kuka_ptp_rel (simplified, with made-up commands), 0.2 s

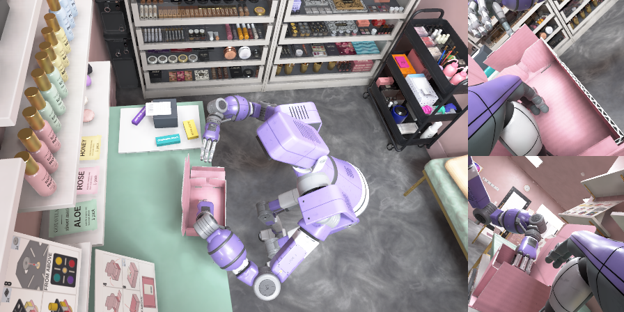R joints 32 50 15 121 117 -66 -51, 420 -187 934, 23 61 -76, 26 71 65, 91, tips 15 -6 124, 21 100 126, 4 99 125, -13 100 122. L joints 85 36 -49 105 88 -82 -45, 469 50 837, 7 -3 -100, 17 99 -1, 73, tips 15 -2 124, 20 -87 126, 4 -94 125, -12 -95 122. Torso joints 320. Base. Camera 566 588 2180, -17 -51 -84, -98 18 8

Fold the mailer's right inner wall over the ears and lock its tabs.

R: PTP_REL {A1 -2.59, A2 -6.88, A3 -0.86, A4 -2.10, A5 0.62, A6 0.48, A7 -7.25}
L: GRIP(77.5)
